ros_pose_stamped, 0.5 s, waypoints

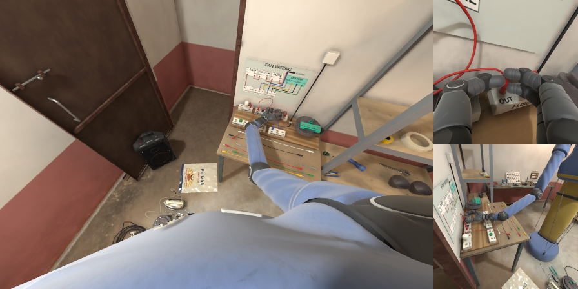R 974 -588 854, 60 -79 -16, -75 -62 24, 0, tips 0 -13 157, 15 5 160, -15 11 160. Base. Camera 123 -9 1735, 53 -4 -84, -8 -100 0
pose: {position: {x: 0.9740, y: -0.5884, z: 0.8543}, orientation: {x: 0.718, y: -0.253, z: 0.541, w: 0.358}}
gripper: {position: 0.0000}
thumb: {thumb_x: 0.0000, thumb_y: -0.0125, thumb_z: 0.1566}
index: {index_x: 0.0152, index_y: 0.0050, index_z: 0.1599}
middle: {middle_x: -0.0152, middle_y: 0.0115, middle_z: 0.1596}
base: {forward: 0.0000, left: 0.0000, turn_left: 0.000}

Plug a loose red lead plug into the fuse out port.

pose: {position: {x: 0.9743, y: -0.5894, z: 0.8533}, orientation: {x: 0.720, y: -0.251, z: 0.539, w: 0.358}}
gripper: {position: 0.0005}
thumb: {thumb_x: 0.0000, thumb_y: -0.0100, thumb_z: 0.1566}
index: {index_x: 0.0152, index_y: 0.0013, index_z: 0.1581}
middle: {middle_x: -0.0152, middle_y: 0.0064, middle_z: 0.1584}
